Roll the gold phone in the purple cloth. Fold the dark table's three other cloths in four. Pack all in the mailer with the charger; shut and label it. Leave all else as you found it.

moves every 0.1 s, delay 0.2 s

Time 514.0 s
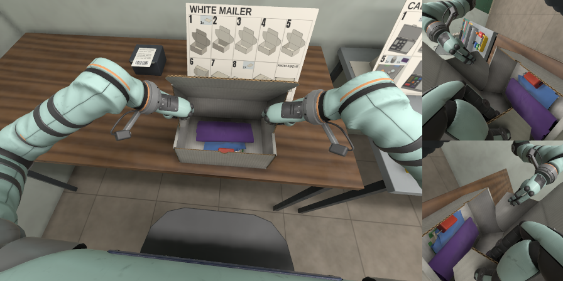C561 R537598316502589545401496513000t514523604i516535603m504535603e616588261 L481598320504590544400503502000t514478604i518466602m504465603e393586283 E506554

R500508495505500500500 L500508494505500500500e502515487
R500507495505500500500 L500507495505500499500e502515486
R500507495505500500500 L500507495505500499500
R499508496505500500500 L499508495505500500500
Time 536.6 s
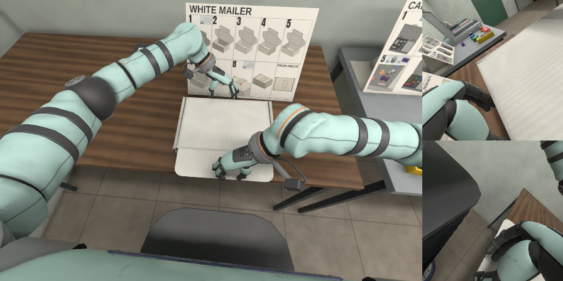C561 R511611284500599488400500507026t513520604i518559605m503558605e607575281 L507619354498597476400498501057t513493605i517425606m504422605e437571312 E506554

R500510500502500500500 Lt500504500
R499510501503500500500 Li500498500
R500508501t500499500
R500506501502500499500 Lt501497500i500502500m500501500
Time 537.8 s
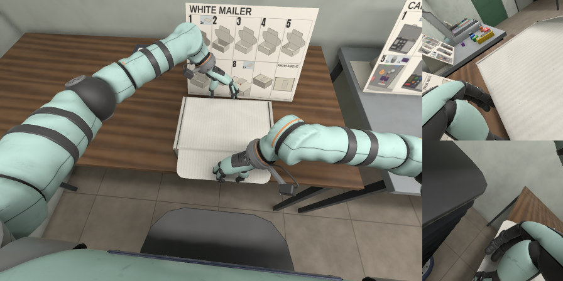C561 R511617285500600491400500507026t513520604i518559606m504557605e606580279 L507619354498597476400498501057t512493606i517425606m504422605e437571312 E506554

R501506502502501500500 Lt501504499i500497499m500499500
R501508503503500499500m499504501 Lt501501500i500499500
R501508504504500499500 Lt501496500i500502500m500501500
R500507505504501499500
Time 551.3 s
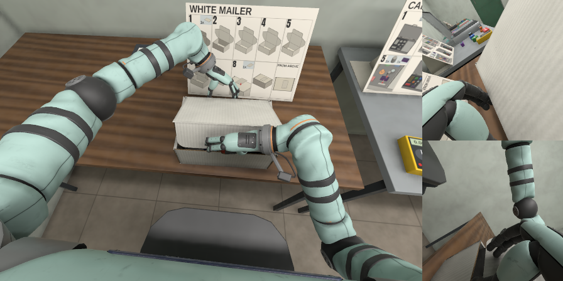C561 R504607301455586523412453501041t512512604i518566606m503566605e573621242 L507619354498597476400498502068t511501605i516420606m503420605e438571312 E506554

R500500500499506502500t500500501e503501494
R500501500499506501500t501501501
R499501500498506501500t502501500
R499500499498506502500
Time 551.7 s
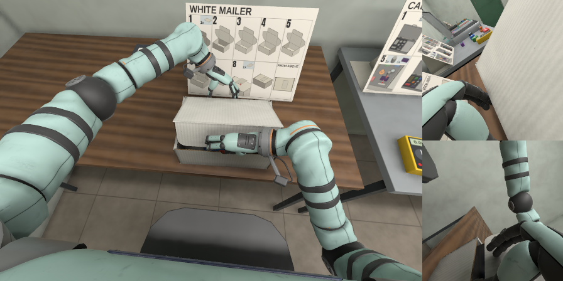C561 R504608302455585525413451509042t511512605i518566606m504567605e574622239 L507619354498597476400498502068t511501605i516420606m503420605e438571312 E506554

R499500499498506502500t501501500m499499501e501501494
R499500499498505501500
R500500499499504500500m499499501e506498500
Re507498501
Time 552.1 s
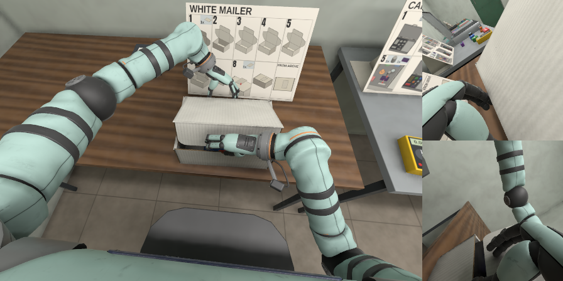C561 R503608302455585526415450517040t512513605i518566606m504566605e574622236 L507618354498597476400498502068t511501605i516420606m503420605e438571312 E506554

hold
hold
hold
R500500500
R500502500m499499499
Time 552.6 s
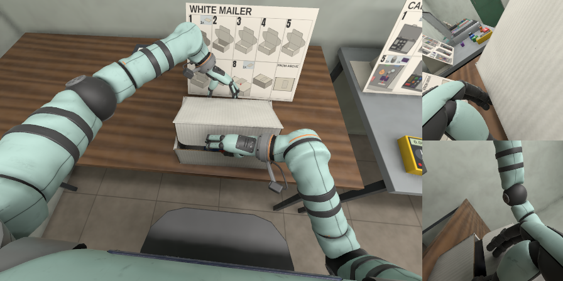C561 R503608302455585527416450519040t512513605i518566606m504566606e575622237 L507619354498597476400498502068t512501605i516420606m503420605e438571312 E506554

R500503499499501501500
R500504499m499498499
R500504499
R500504499
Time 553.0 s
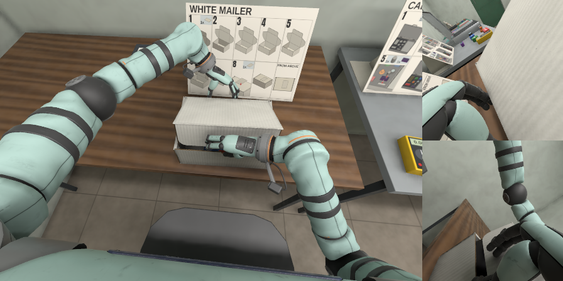C561 R503609302454585526416449520040t512513605i518566606m504566605e575622235 L507619354498597476400498502068t512501605i516420606m503420605e438571312 E506554

R500504499
R500504499
R500504499
R500504498
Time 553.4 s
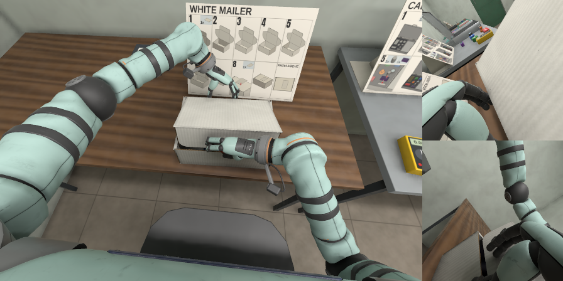C561 R503612301454585526416449520040t512513605i518566606m504566605e575622234 L507619354498597476400498502068t512501605i517420606m503420605e438571312 E506554

R500504498
R500504499
R500503499
R501503499
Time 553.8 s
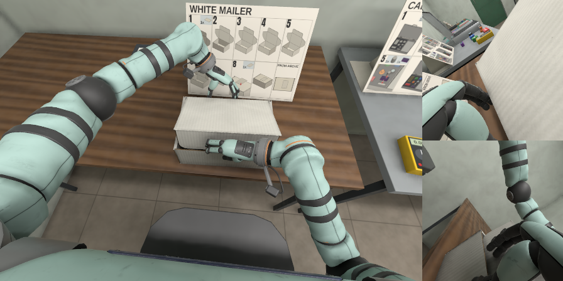C561 R503614301454585526416449520040t512513605i518566606m503565605e575623232 L507619354498597476400498502068t512501605i517420606m503420605e438571312 E506554

hold
R500501500
hold
Rm499500501
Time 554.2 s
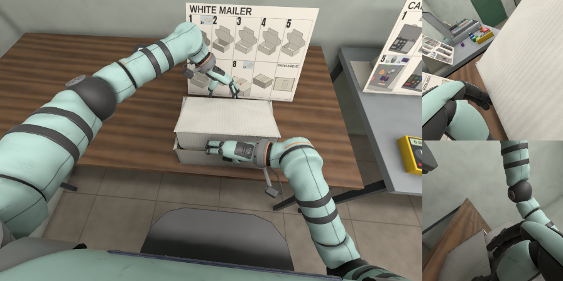C561 R503615301454585526416449520040t512513605i518566606m503565605e575623231 L507619354498597476400498502068t512501605i517420606m503420605e438571312 E506554

hold
hold
R501499496
R500499493
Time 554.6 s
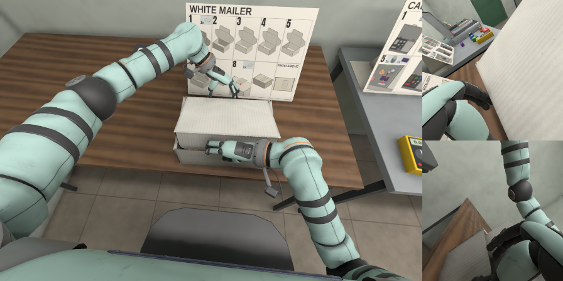C561 R503615301454585526416449520039t512513605i518566606m503565605e575623231 L507619354498597476400498502068t512501605i517420606m503420605e438571312 E506554

R500499490499500499500
R500497487499499498500
R499492486500498496500m501501500e501500501
R499487489500498495500
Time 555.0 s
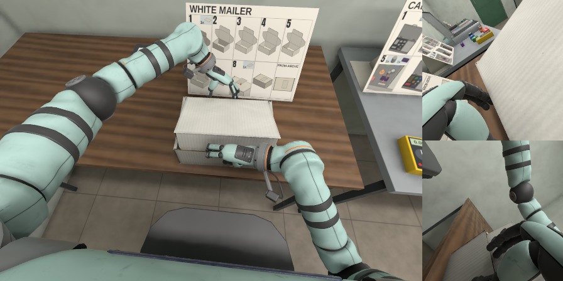C561 R503614297456586526415450520040t512513605i518566606m502565606e576623229 L507619354498597476400498502068t512501605i517420606m503420605e438571312 E506554

R499484494499498495500
R500483499499498495500
R500482502499498494500
R501482503499498494500
